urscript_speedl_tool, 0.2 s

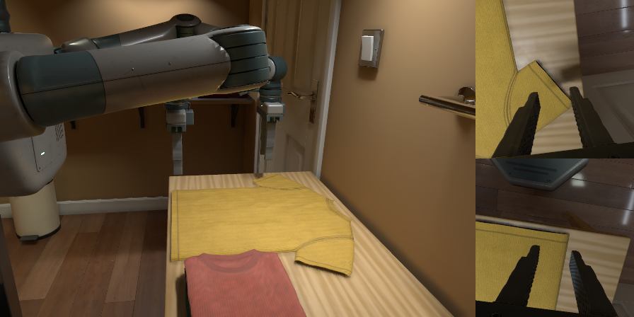R -156 349 892, 0 100 0, -18 0 98, 42. L 101 348 1026, 0 100 0, -17 0 98, 42. Base. Camera 1215, 1 34 94, 100 -3 0

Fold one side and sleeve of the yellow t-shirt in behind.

speedl(in_tool([0.006, 0.006, 0.004, 0.00, 0.00, 0.00]), a=5) # right
rq_move(171) # right
speedl(in_tool([-0.007, -0.010, 0.002, 0.00, 0.00, 0.00]), a=5) # left
rq_move(171) # left
set_base([0.000, 0.000, 0.00])
